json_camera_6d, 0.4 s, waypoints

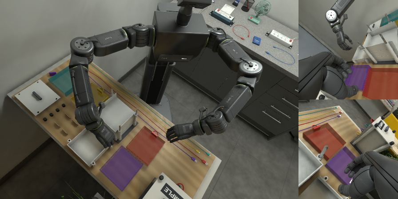R -196 171 816, -31 38 87, 79 62 1, 25, tips 13 21 104, 17 59 105, 3 58 105, -10 59 102, -23 60 92. L 105 156 802, -36 49 79, 92 7 38, 26, tips 13 -20 104, 17 -59 105, 3 -58 105, -10 -59 102, -23 -60 92. Base. Camera 1010, 14 -50 -85
{"right": {"position": [-0.196, 0.171, 0.816], "rotation": [0.535, -0.689, 0.489, 0.787, 0.617, 0.007], "gripper": 0.025, "thumb": [0.013, 0.021, 0.104], "index": [0.017, 0.059, 0.105], "middle": [0.003, 0.058, 0.105], "ring": [-0.010, 0.059, 0.102], "little": [-0.023, 0.060, 0.092]}, "left": {"position": [0.105, 0.156, 0.802], "rotation": [-0.130, -0.868, 0.479, 0.923, 0.070, 0.378], "gripper": 0.026, "thumb": [0.013, -0.020, 0.104], "index": [0.017, -0.059, 0.105], "middle": [0.003, -0.058, 0.105], "ring": [-0.010, -0.059, 0.102], "little": [-0.023, -0.060, 0.092]}, "base": [0.000, 0.000, 0.000]}

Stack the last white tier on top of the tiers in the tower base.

{"right": {"position": [-0.246, 0.265, 0.904], "rotation": [0.559, -0.670, 0.488, 0.770, 0.639, -0.004], "gripper": 0.026, "thumb": [0.013, 0.020, 0.104], "index": [0.017, 0.059, 0.105], "middle": [0.003, 0.058, 0.105], "ring": [-0.010, 0.059, 0.102], "little": [-0.023, 0.060, 0.092]}, "left": {"position": [0.105, 0.156, 0.802], "rotation": [-0.130, -0.869, 0.478, 0.923, 0.071, 0.378], "gripper": 0.026, "thumb": [0.013, -0.020, 0.104], "index": [0.017, -0.059, 0.105], "middle": [0.003, -0.058, 0.105], "ring": [-0.010, -0.059, 0.102], "little": [-0.023, -0.061, 0.092]}, "base": [0.000, 0.000, 0.000]}
